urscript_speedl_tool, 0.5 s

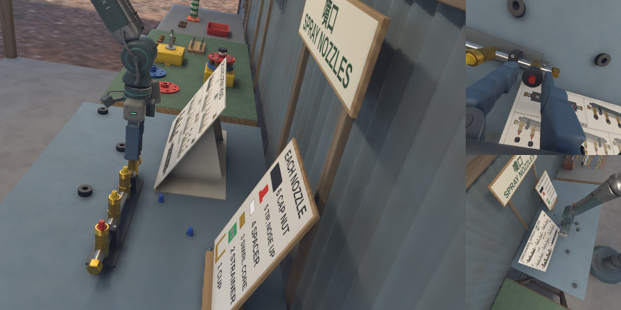R -169 540 940, 0 100 1, -4 -1 100, 44. Base. Camera 1460, 8 48 87, 99 -16 0

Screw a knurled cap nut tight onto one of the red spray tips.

speedl(in_tool([0.031, -0.017, 0.002, -0.01, 0.01, -2.02]), a=5)
rq_move(131)
set_base([0.000, 0.000, 0.000])
